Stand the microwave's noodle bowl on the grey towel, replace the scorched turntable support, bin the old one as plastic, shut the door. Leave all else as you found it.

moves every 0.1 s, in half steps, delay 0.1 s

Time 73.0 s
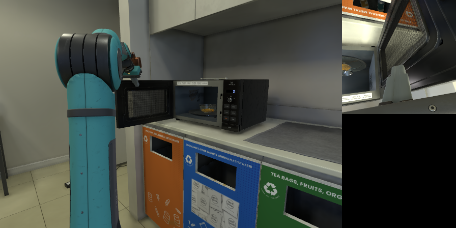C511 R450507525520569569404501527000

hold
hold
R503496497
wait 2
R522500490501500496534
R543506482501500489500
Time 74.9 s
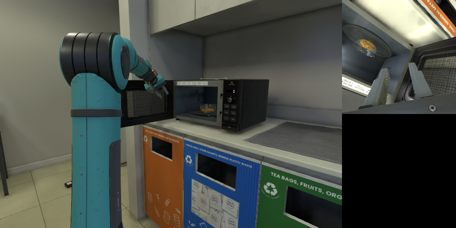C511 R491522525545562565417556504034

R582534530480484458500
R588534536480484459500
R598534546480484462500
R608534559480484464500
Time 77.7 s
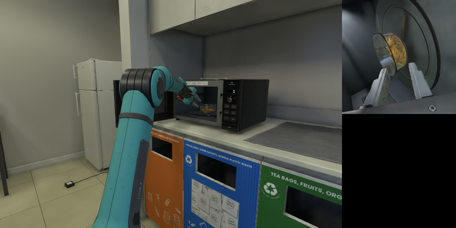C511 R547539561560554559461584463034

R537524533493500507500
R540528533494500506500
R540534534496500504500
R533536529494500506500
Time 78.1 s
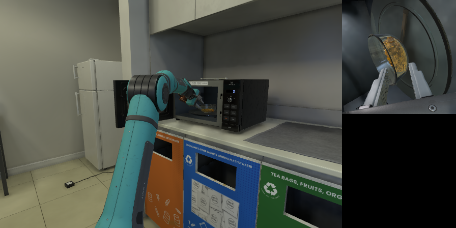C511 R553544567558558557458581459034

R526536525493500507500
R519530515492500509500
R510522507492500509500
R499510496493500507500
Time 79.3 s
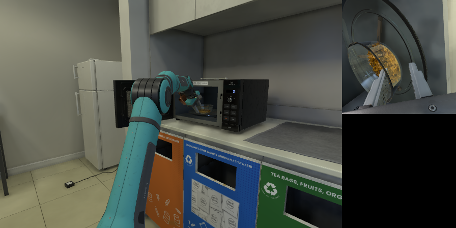C511 R547550561545578544444563445034

R462500462
R467500468
R477502478
R490510490
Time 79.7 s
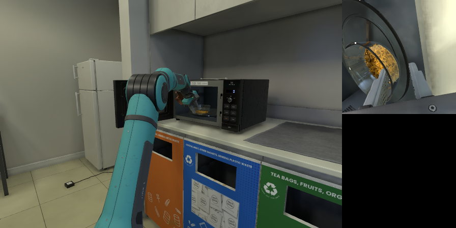C511 R541550555542581541443559443034

R501516499
R504514501
hold
hold
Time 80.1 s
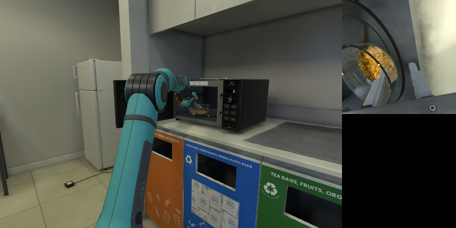C511 R541553555542581541442559443034

hold
hold
hold
R501496499500500500466
hold
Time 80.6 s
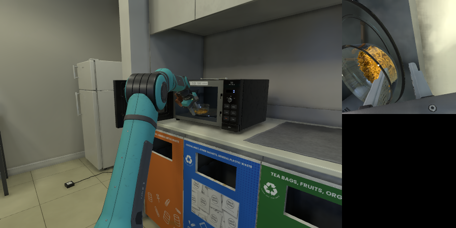C511 R541553555542581541442559443034

hold
hold
hold
hold
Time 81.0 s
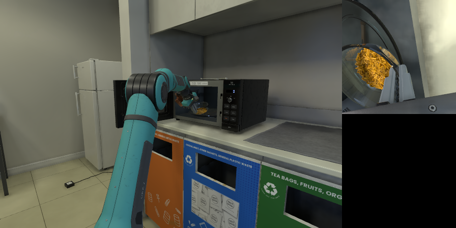C511 R541553555542581541442559443003

R496488496500500503500
R491472492497500506500
R479454476490500510500
R461444459483500517500
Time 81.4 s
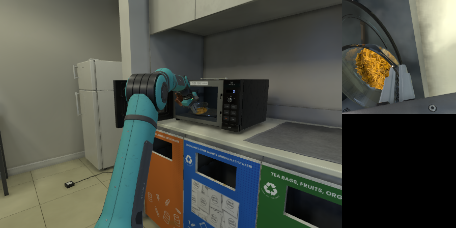C511 R540552555541582540442558443003

R439444437478500523500
R420452419475500526500
R410466403476500524500
R406478393482500519500
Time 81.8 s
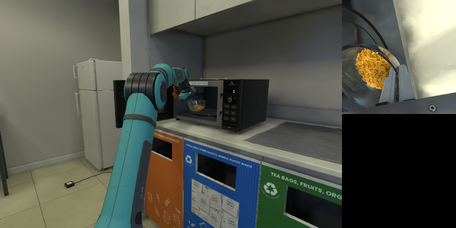C511 R532544547531590530436544437003

R409490396486500514500
R416494403490500510500
R432498421493500507500
R450498440494502506500
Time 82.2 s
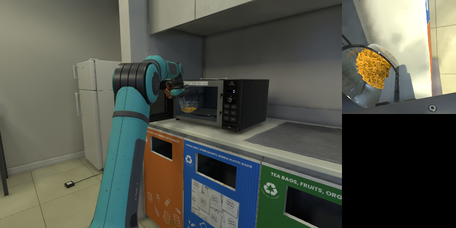C511 R517542530522595522432531433003

R469498461
R484498479
hold
R499496496
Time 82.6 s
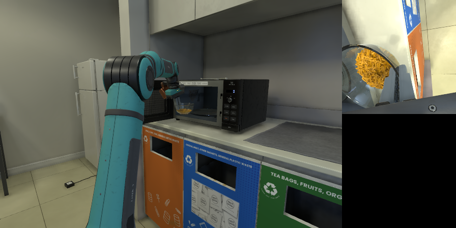C511 R510542522520596519431527433003

hold
hold
R503496494
R512498481
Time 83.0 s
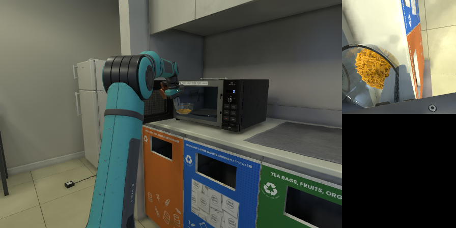C511 R510542522520596519431527433003

R525502463
R541506437
R557512416501502499500
R571514398501504499500
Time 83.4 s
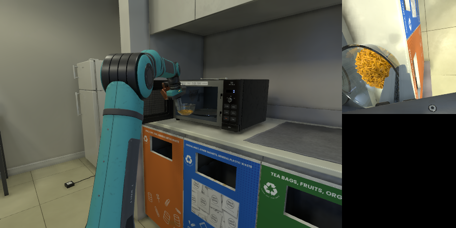C511 R513543518520596519431527433003

R577516391
R582516388501504499500
R586514388500504500500
R588512388500506500500
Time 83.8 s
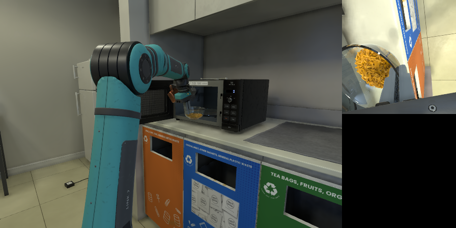C511 R526546501520596519430528434003

R590510390500506500500
R592508392501506499500
R594508397500506497500
R597506399500506497500
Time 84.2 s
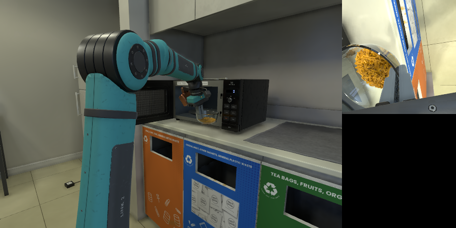C511 R541549483520596519428527437003

R597506399500506497500
R601504399501506498500
R600504401501506498500
R604504407500506500500
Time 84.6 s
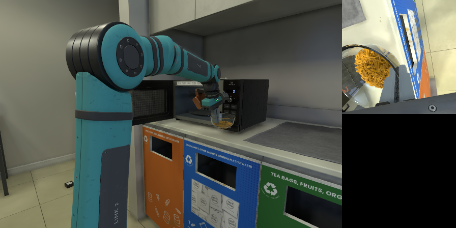C511 R557550466521596518426528439003

R612504415498506499500
R620506429498506499500
R627506447500506497500
R634506466500506497500
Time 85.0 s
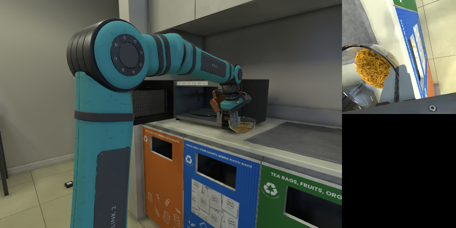C511 R575552451521596517423527442003

R636504485500506497500
R637506507
R635506522501504498500
R633506534501504498500
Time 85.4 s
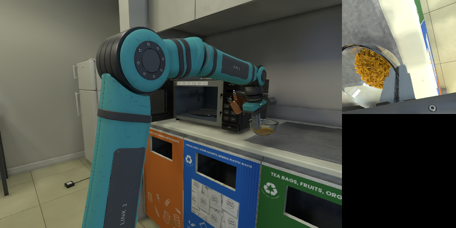C511 R598553448522596516422527444003

R633506541501504498500
R631504543501504498500
R632504545501504498500
R632504544501504498500
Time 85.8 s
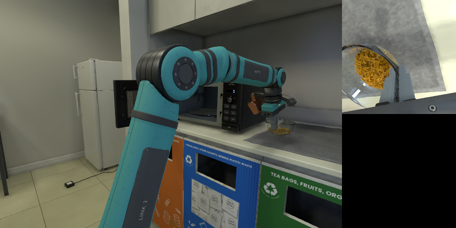C511 R621555454522596515420527446003

R630504544501504498500
R627506544
R622508540499504497500
R603518536
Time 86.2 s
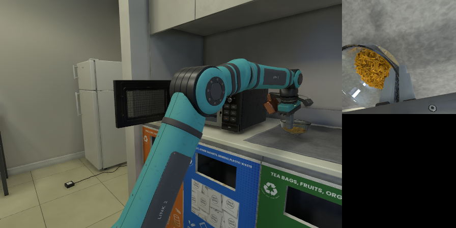C511 R643556461522596515419527448003

R580528527
R550532518
R528528508
R512516503
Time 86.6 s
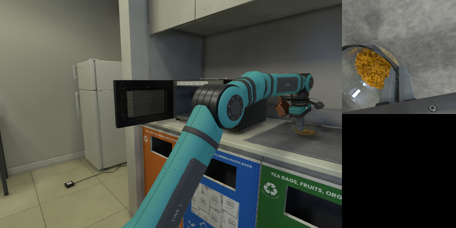C511 R658561467523596514419527448003

hold
hold
hold
hold
R498500499500500500531
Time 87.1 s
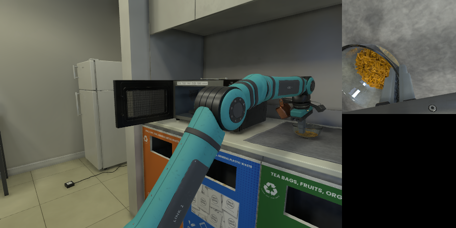C511 R660563467523596515419528448003

hold
hold
hold
R495484497
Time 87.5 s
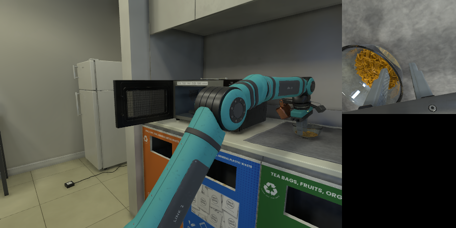C511 R660564467523596515419527448034

R492466495
R479442489501500498500
R464420482
R436418474503500495500
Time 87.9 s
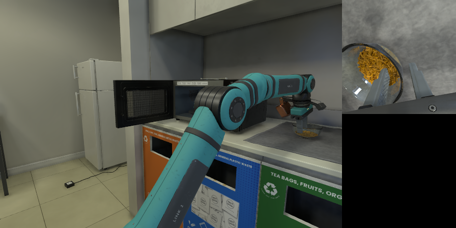C511 R659560467523596515419528448034

R408432465506498490500
R384452459509498486500
R369464457511496486500
R366470457511496486500
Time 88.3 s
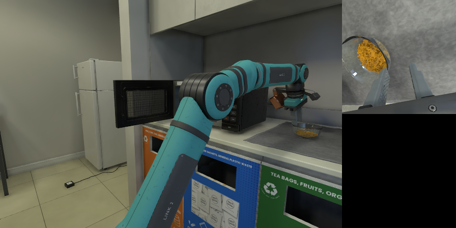C511 R647549462528594517421533449034

R365474458513496484500
R368472456511496483500
R366472456511496483500
R366470459510496485500
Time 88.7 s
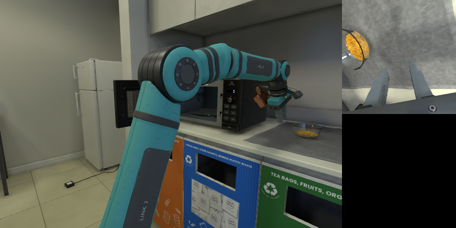C511 R625545455536590524425543450034

R366472459510496485500
R364474469511496484500
R362476481511496484500
R361480499514496483500
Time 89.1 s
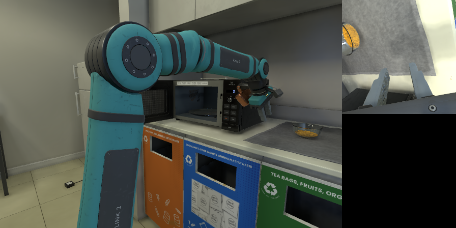C511 R603540448543585531431553451034

R361482518514496483500
R366488539515494483500
R372492557516494482500
R380498575515494484500
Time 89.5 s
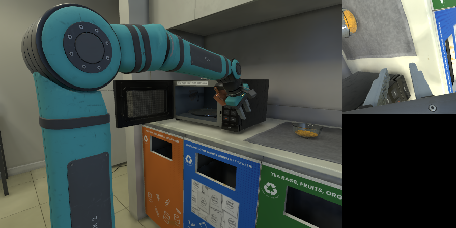C511 R580538450551577538438564454034

R388500589515494484500
R395502598515494484500
R399504604515494484500
R402506606515492484500
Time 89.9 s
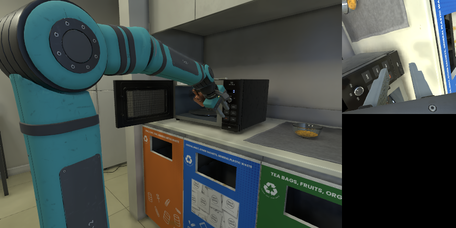C511 R561538464557568545446573458034

R403506607515492484500
R402506606514492483500
R401506608514494483500
R403506607513494485500
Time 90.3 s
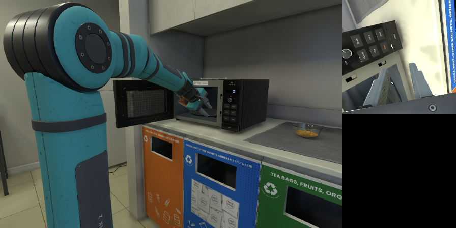C511 R545539482561559553455581462034

R403506607516494485500
R411506611516494485500
R419506618515494484500
R439508625515494484500
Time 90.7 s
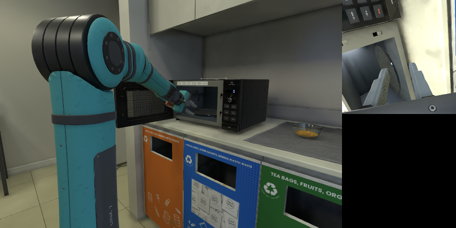C511 R529540500565548559464588468034

R463512634515494484500
R492514635515496484500
R518514635514496485500
R541514625511498488500
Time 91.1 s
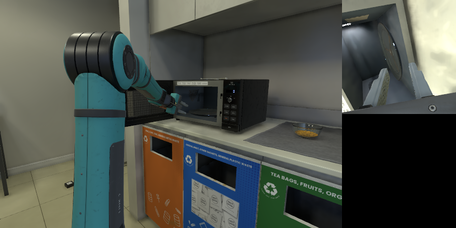C511 R521543522567537564473593474034

R553512610510498490500
R552508587507498493500
R542504563506498494500
R528502537504500496500
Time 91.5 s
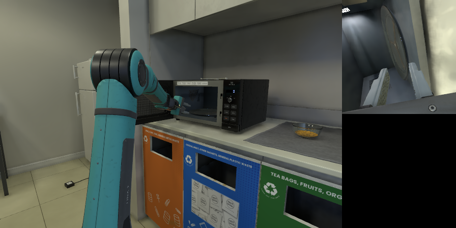C511 R529545542569530566479595479034

hold
hold
R501496499
hold
